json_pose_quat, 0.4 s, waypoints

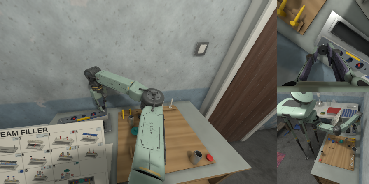R 781 160 904, 0 0 -100, -65 76 0, 27. Base. Head -9 34. Camera 244 -13 1361, 82 -12 -55, -15 -99 0
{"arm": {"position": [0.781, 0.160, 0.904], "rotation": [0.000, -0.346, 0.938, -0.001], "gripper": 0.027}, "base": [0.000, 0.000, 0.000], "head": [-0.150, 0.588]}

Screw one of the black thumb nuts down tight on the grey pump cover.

{"arm": {"position": [0.781, 0.160, 0.901], "rotation": [0.000, -0.345, 0.939, -0.001], "gripper": 0.020}}
